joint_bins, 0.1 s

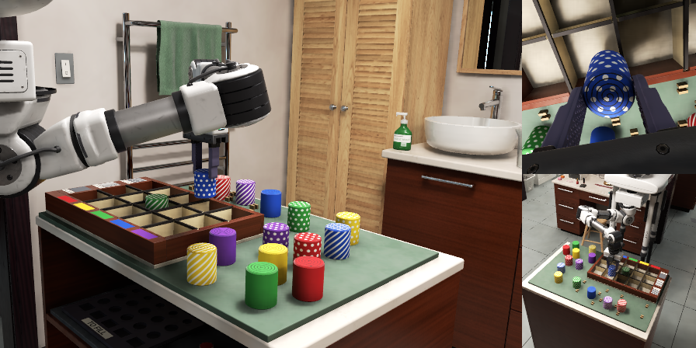R joints 41 106 -84 105 106 -91 65, 709 110 141, 1 0 -100, 0 100 0, 47. Torso joints 622. Base. Camera -63 -834 405, 70 69 -22, 71 -71 3

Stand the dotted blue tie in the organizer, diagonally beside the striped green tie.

132 128 128 131 128 129 127 104 129 128 128 128
